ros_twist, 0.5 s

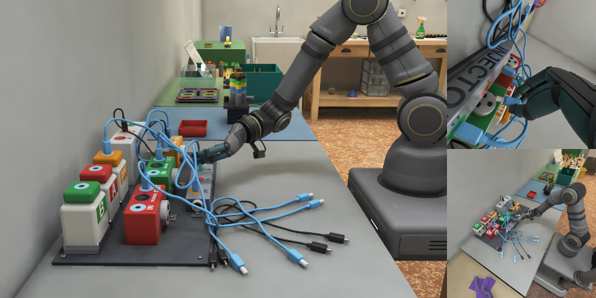R 532 1 94, 94 3 -33, 0 99 11, 10, tips 12 27 105, 19 48 105, 3 51 108. Base. Camera 476 863 415, 0 -94 -33, -100 0 0

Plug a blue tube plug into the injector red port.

twist: {linear: {x: -0.022, y: -0.002, z: 0.029}, angular: {x: -0.02, y: 0.00, z: -0.02}}
gripper: {position: 0.000}
thumb: {thumb_x: 0.000, thumb_y: 0.000, thumb_z: 0.000}
index: {index_x: 0.000, index_y: 0.000, index_z: 0.000}
middle: {middle_x: 0.000, middle_y: 0.000, middle_z: 0.000}
cmd_vel: {linear: {x: 0.000, y: 0.000}, angular: {z: 0.000}}
